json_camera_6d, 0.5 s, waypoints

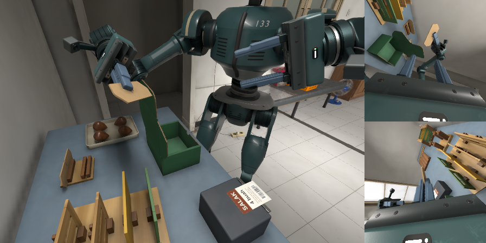R -117 -70 359, 44 72 -54, -62 68 39, 2. L 118 -101 336, -92 18 34, -31 -87 -39, 48. Base. Camera 444, 0 -85 -52
{"right": {"position": [-0.117, -0.070, 0.359], "rotation": [-0.650, -0.166, -0.741, -0.622, 0.677, 0.394], "gripper": 0.002}, "left": {"position": [0.118, -0.101, 0.336], "rotation": [-0.227, 0.461, -0.858, -0.310, -0.869, -0.385], "gripper": 0.048}, "base": [0.000, 0.000, 0.000]}

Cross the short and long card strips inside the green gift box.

{"right": {"position": [-0.004, -0.082, 0.340], "rotation": [-0.928, 0.045, -0.369, -0.150, 0.862, 0.484], "gripper": 0.000}, "left": {"position": [0.117, -0.101, 0.336], "rotation": [-0.227, 0.463, -0.857, -0.302, -0.870, -0.390], "gripper": 0.048}, "base": [0.000, 0.000, 0.000]}
